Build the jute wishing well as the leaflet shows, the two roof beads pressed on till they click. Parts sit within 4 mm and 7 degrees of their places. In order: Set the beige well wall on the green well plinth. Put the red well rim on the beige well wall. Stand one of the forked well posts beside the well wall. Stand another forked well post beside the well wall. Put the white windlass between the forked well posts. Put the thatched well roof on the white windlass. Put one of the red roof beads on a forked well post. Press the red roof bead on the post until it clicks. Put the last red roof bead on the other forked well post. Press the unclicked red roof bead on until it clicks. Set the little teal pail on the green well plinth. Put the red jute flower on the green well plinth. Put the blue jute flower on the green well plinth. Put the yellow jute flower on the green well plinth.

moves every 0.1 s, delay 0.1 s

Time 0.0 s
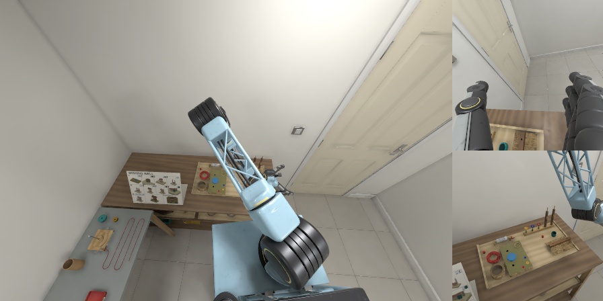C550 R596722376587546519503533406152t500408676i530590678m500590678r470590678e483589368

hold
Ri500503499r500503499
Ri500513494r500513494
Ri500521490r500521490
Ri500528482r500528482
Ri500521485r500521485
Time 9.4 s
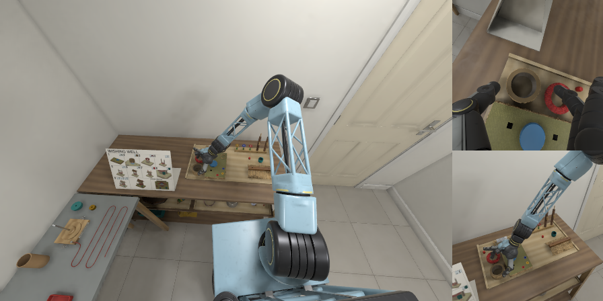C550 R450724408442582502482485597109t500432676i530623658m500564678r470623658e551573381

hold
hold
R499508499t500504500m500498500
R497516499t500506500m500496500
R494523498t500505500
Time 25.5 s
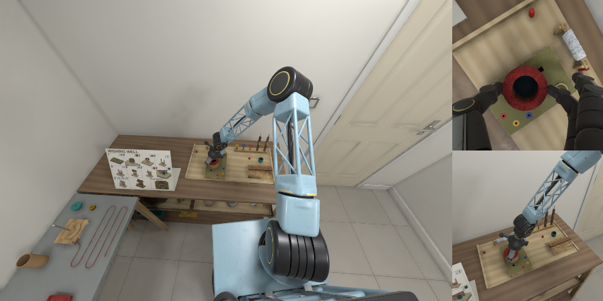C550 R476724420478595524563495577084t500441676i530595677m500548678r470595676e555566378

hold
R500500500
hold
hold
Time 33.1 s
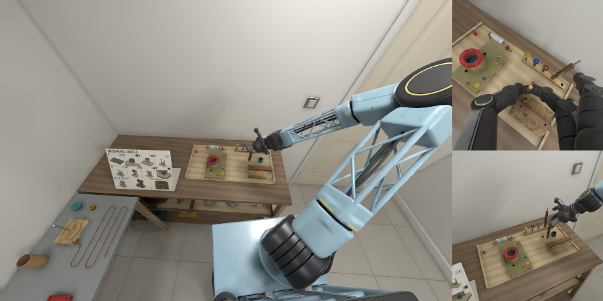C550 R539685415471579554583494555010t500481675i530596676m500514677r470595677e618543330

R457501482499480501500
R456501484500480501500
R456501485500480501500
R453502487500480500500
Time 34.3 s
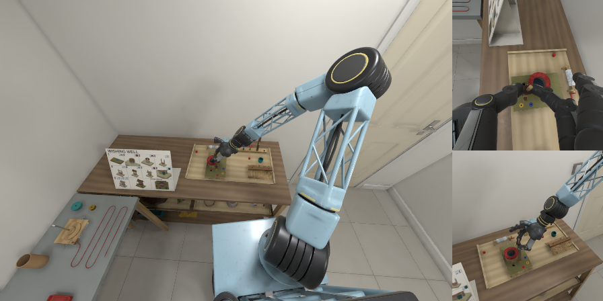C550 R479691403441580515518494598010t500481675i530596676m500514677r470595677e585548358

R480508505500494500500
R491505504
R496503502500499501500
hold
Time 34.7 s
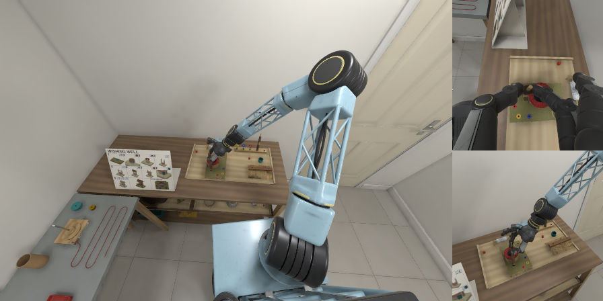C550 R473694405440579512512495599010t500481675i530596676m500514677r470595677e580551363

R499500500
hold
R500500500
hold
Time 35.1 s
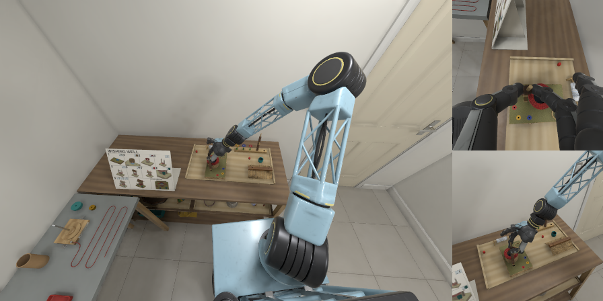C550 R473694405440579512512495599010t500481675i530596676m500514677r470595677e581551363

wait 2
R500500500
R500502501
R500505501
R500506501
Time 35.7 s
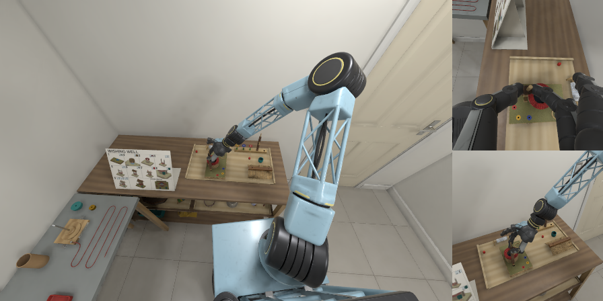C550 R473695405440579512512495599010t500481675i530596676m500514677r470595677e581552363

R500506501
R500505501
R500506501
R500506500
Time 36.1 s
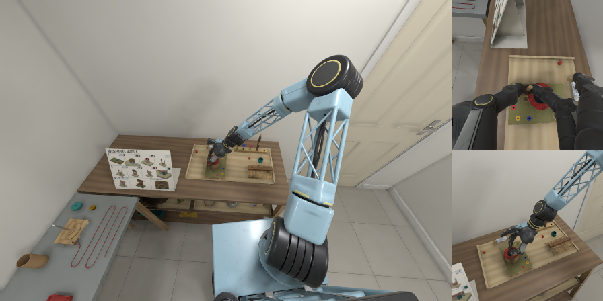C550 R473697405440579512512495599010t500481675i530596676m500514677r470595677e581554365

R499506500
R499505500
R499505500
R499506500
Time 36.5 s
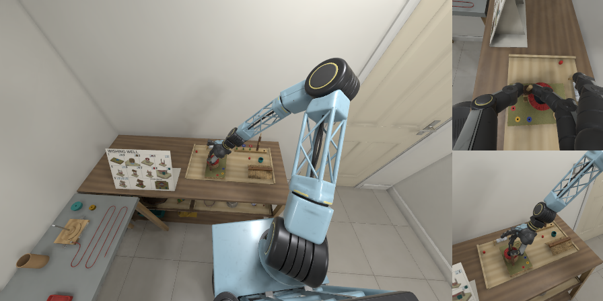C550 R473700406440579512512495599010t500481675i530596676m500514677r470595677e581557367

R500506500
R500506500
R500505500
R500504500
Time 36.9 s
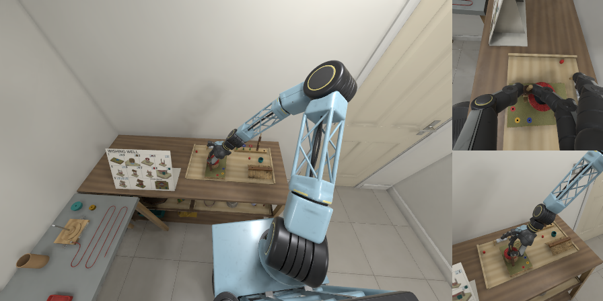C550 R472702406440579512512495599010t500481675i530596676m500514677r470595677e582559368

R500500500
hold
hold
hold
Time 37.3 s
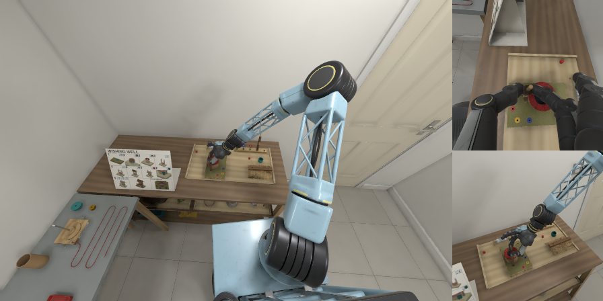C550 R472702406440579512512495599010t500482675i530596676m500514677r470595677e582558368

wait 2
R500501500t500516494i500499500m500476489
Rt500507498m500489496
Rt500499500i500501500m500499500
Ri500501500m500501500
R500500500t500499500
Rm500500499
Rt500498500m500501500
Rt500494500i500505497m500506500r500506497
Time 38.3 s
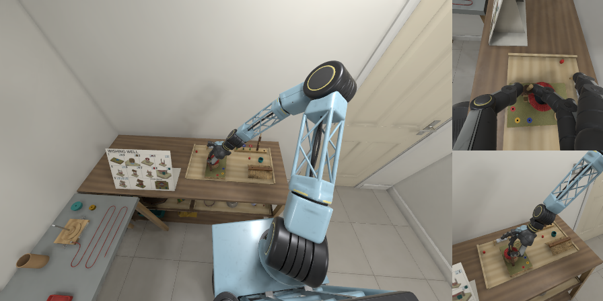C550 R472702406440579512512495599015t500479675i530596676m500517678r470595677e582558368

Rt500488500i500515491m500512500r500517491
Rt500489500i500521487m500512500r500519489
Rt500493500i500519487r500518489
Ri500515489r500513490
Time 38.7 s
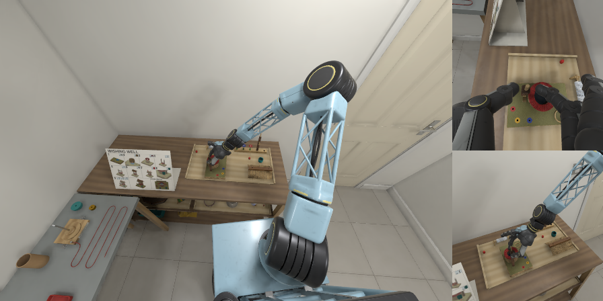C550 R472702406440579512512495599037t500468675i530617664m500529678r470615665e582558368

Ri500509493r500511491
R501500500i500506495r500508493
R509496499500501500500
R519491500500503500500
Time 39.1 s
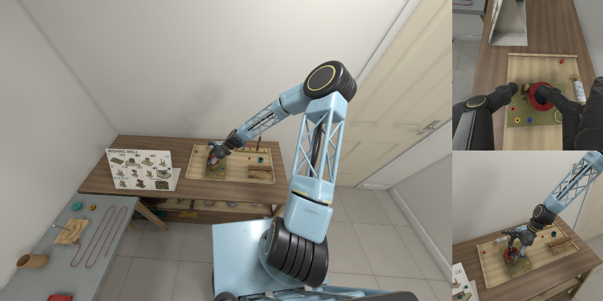C550 R474701405440579512513495599038t500468675i530623659m500530678r470624658e583558367

R532490505500508500500i500503497
R541493511500514500500
R544497516500518500500
R542498516500519500500
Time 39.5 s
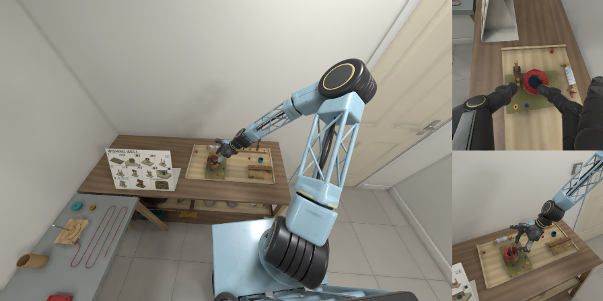C550 R489698410443579522530495595038t500468675i530622659m500530678r470624657e594555360

R538499515500519500500
R536499515500519500500
R535500514500519499500
R534500514500519499500
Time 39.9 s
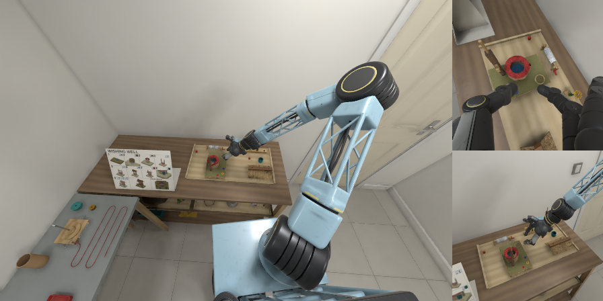C550 R504698416451579537554495584038t500468675i530622659m500530678r470624657e603555355

R532500513500519500500
R531499512500520500500
R532499512500520500500
R531499512500519499500
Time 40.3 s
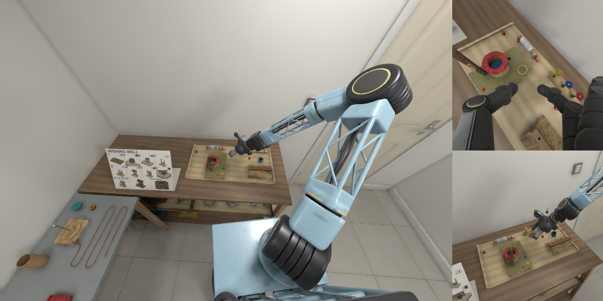C550 R517698422463579548575495566038t500468675i530622659m500530678r470624657e608555351

R531500513500519499500e508502496
R530499513500519499500e507502497
R531499513500519500500e505501497
R531498513501519500500e501499497
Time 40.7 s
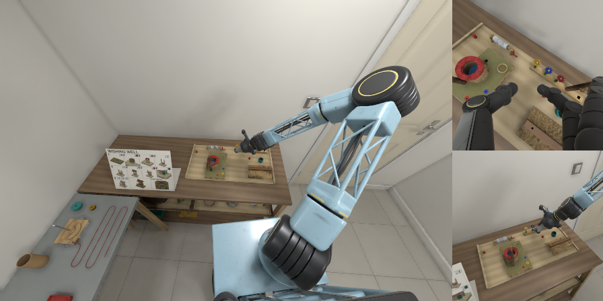C550 R532697428479580557592495540038t500468675i530622659m500530678r470624657e611555350

R532498514501520499500e501498498
R533498515500520499500
R535498516500519499500
R537498517500519499500
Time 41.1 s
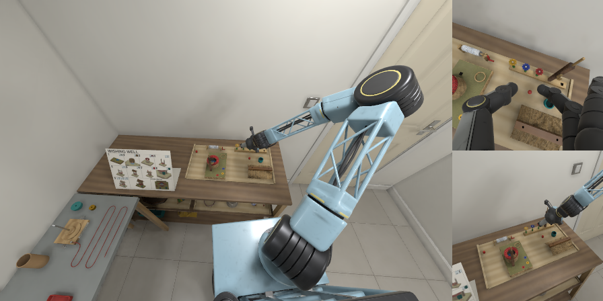C550 R545697434494579560599495516038t500468675i530622659m500530678r470624657e611555349

R539498518500519500500
R538498519500517500500e499500500
R530499516500513499500e500501501
R520500512500508499500
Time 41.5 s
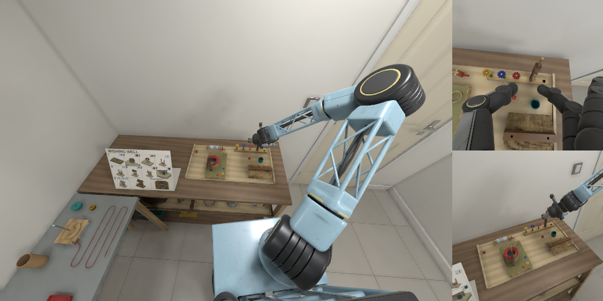C550 R560696441508580560600495493038t500468675i530622659m500530678r470624657e611554349

R510500507500504499500
R505500503500502500500
hold
hold
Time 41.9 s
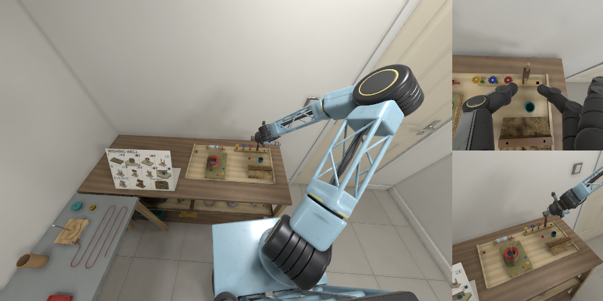C550 R563696443511580560599495489038t500468675i530622659m500530678r470624657e611554349

hold
R500504508500501499500t500502500i500502498m500498500
R502507515t500504500m500496500
R503512522500501500500
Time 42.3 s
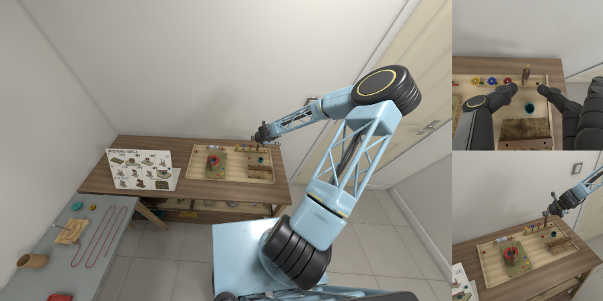C550 R564698447512580559599494488034t500470675i530622660m500528678r470624657e610556351

R504513523t500504500m500496500
R503512519t500504500m500496500
R503507514t500504500m500496500
R502504507t500504500m500496500
